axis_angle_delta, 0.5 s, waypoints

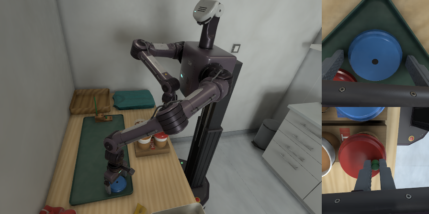R 236 70 169, 0 0 -100, -100 -9 0, 12. L 534 277 21, 0 0 -100, 70 71 0, 104. Base. Camera 515 817 838, -25 -80 -55, -97 24 9

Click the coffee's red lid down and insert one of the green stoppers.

right position: 0.0 0.0 -1.5; rotation: -0.91 -0.30 0.28 0.2; gripper: 0.8
left position: 0.0 0.0 -0.3; rotation: 0.31 -0.95 0.08 0.2
base: 0.0 0.0 0.0
